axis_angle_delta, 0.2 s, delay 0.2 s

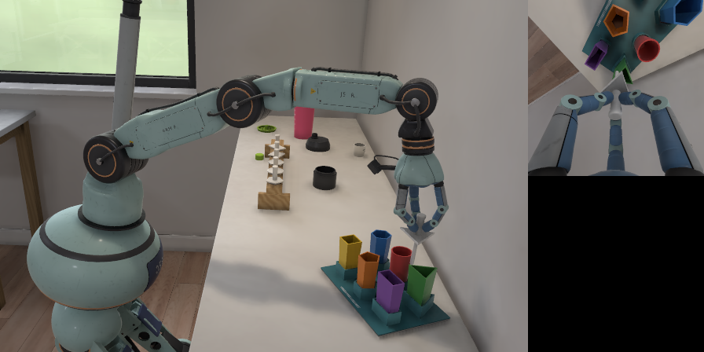R 645 -248 210, 12 -12 -99, 87 48 5, 10, tips 0 -13 144, 10 7 143, -12 6 145. Base. Camera 345 -1156 673, -1 93 -38, 100 3 3

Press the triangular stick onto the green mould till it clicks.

position: 0.0 0.0 0.0; gripper: 0.0; thumb: 0.0 1.0 -0.5; index: -1.3 -1.0 -0.9; middle: 1.4 -0.6 -0.8
base: 1.4 0.0 0.0
